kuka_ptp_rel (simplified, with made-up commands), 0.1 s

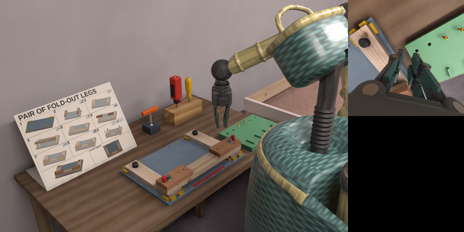R joints 135 38 37 108 120 62 81, 711 -230 93, 0 1 -100, -56 -83 -1, 19. Torso joints 504. Camera -418 644 862, 77 -44 -46, -52 -85 -5

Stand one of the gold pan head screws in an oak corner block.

PTP_REL {A1 0.44, A2 1.86, A3 -0.99, A4 -0.21, A5 -0.59, A6 0.39, A7 -1.73}
